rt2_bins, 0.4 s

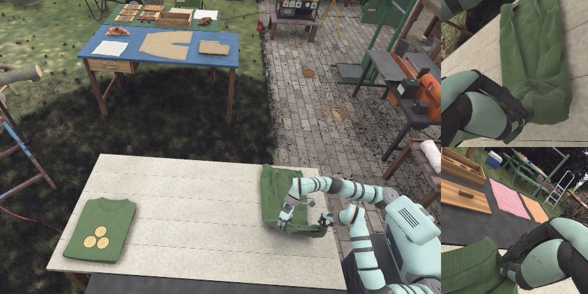R 726 -13 224, 0 23 -97, 67 72 17, 0, tips 14 36 103, 18 48 106, 5 45 105. L 533 -20 225, 0 24 -97, -57 80 20, 0, tips 12 -41 102, 18 -46 105, 2 -40 102. Base. Camera 1035 595 1372, 0 -69 -73, -100 -4 4

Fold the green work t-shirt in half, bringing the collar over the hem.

0 128 130 128 127 128 128 255 128 128 128 128 128 128 128 128 128 128 130 128 127 128 128 255 128 128 128 128 128 128 128 128 128 128 118 128
